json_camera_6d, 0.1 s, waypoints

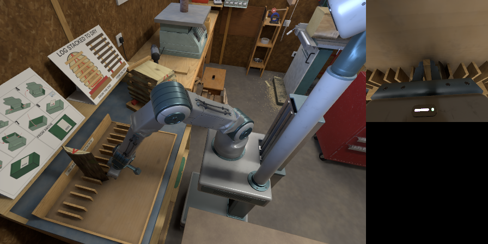R -340 244 868, -48 51 72, -23 71 -66, 17. Base. Camera 844, 2 -68 -73
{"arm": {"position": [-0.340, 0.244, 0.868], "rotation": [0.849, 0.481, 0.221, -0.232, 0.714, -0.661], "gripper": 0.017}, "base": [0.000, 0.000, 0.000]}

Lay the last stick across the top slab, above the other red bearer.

{"arm": {"position": [-0.337, 0.216, 0.840], "rotation": [0.852, 0.475, 0.219, -0.225, 0.710, -0.667], "gripper": 0.000}, "base": [0.001, 0.000, 0.000]}
